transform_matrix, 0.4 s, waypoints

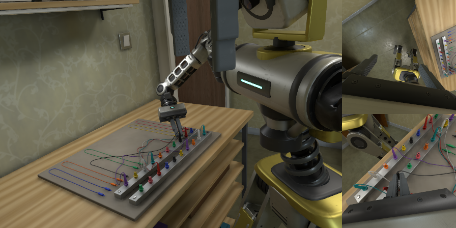R 144 -454 863, 1 75 -66, 100 -1 1, 6. L 294 174 1268, 0 0 -100, 0 -100 0, 110. Base. Camera 411 460 1312, -24 -90 -36, -95 29 -10
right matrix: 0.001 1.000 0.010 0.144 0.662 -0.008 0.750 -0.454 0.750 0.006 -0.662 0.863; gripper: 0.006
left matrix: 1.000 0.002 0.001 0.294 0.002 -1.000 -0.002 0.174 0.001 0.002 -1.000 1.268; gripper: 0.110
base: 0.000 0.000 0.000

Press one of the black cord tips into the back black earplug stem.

right matrix: 0.002 1.000 0.009 0.144 0.673 -0.008 0.740 -0.454 0.740 0.004 -0.673 0.861; gripper: 0.017
left matrix: 1.000 0.003 0.000 0.295 0.003 -1.000 -0.002 0.173 0.000 0.002 -1.000 1.268
